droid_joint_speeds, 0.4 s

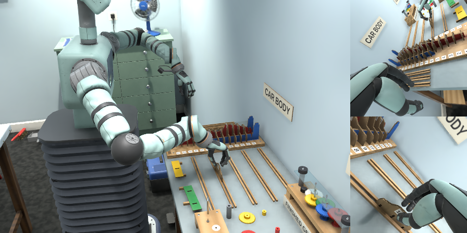R joints 31 63 -46 112 48 -67 74, 476 -269 40, 3 0 -100, 100 8 3, 13, tips 13 26 104, 18 52 106, 3 52 105. L joints 52 78 -59 129 78 -53 38, 407 192 137, 0 0 -100, -70 71 0, 30, tips 12 -18 105, 18 -60 106, 4 -61 105. Torso joints 286. Base. Camera 265 -1309 751, 5 90 -43, 100 -8 -5

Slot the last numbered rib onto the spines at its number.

[-0.01, -0.03, 0.00, -0.02, -0.03, 0.00, 0.02, 1.00, 0.001, 0.017, 0.000, 0.000, -0.023, -0.002, 0.000, -0.017, 0.000, 0.00, 0.00, 0.00, 0.00, 0.00, 0.00, 0.00, 0.63, 0.000, 0.000, 0.000, 0.000, 0.000, 0.000, 0.000, 0.000, 0.000, 0.000, 0.000, 0.000, 0.000]
